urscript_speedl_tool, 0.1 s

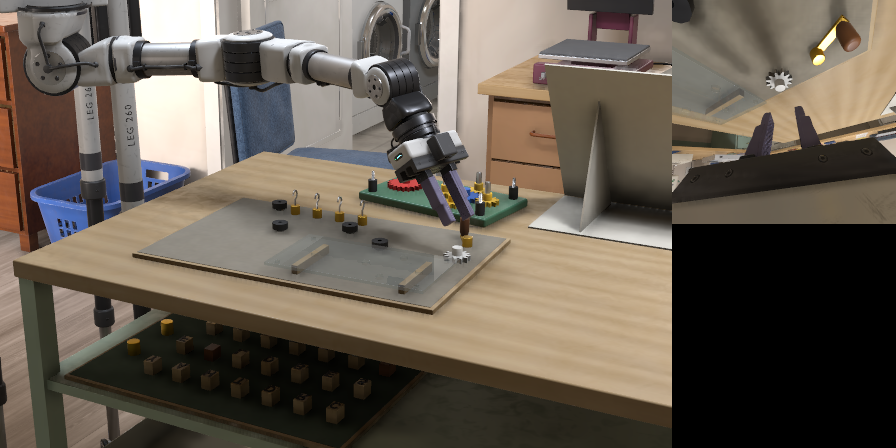R 174 523 1573, 41 79 -46, 75 0 66, 31. Base. Camera 604, 0 32 95, 100 1 0

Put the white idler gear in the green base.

speedl(in_tool([0.026, 0.004, 0.036, 0.00, 0.00, 0.00]), a=5)
rq_move(184)
set_base([0.000, 0.000, 0.00])
